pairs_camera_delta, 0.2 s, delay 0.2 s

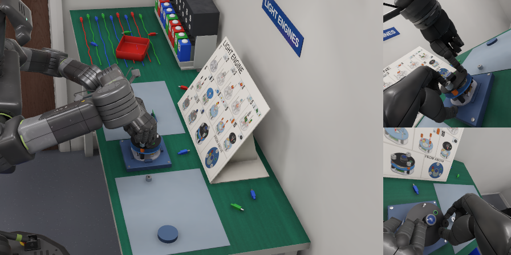R -147 43 1846, -8 78 62, 87 35 -34, 10, tips 16 29 124, 16 65 125, 7 43 67, -10 41 60, -22 40 54. L -171 12 1922, 38 87 30, -74 10 67, 29, tips 15 -16 124, 15 -77 125, 6 -44 74, -10 -40 66, -21 -39 60. Base. Camera 1246, 8 -79 -60

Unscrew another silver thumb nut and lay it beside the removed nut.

R: position x=-1 y=+0 z=+1 rotation rx=-3.3 ry=+30.7 rz=+23.5 grip=+1 thumb thumb_x=-1 thumb_y=-1 thumb_z=+0 index index_x=-1 index_y=+1 index_z=+0 middle middle_x=-1 middle_y=+0 middle_z=+6 ring ring_x=+0 ring_y=+0 ring_z=+3 little little_x=+0 little_y=+0 little_z=+2 | L: position x=+0 y=+2 z=+3 rotation rx=+0.2 ry=-0.4 rz=+0.4 grip=-2 thumb thumb_x=+0 thumb_y=+0 thumb_z=+0 index index_x=+0 index_y=+4 index_z=+0 middle middle_x=+0 middle_y=+0 middle_z=+1 ring ring_x=+0 ring_y=+1 ring_z=+0 little little_x=+0 little_y=-1 little_z=+0 | base forward=+0 left=+0 turn_left=+0.0
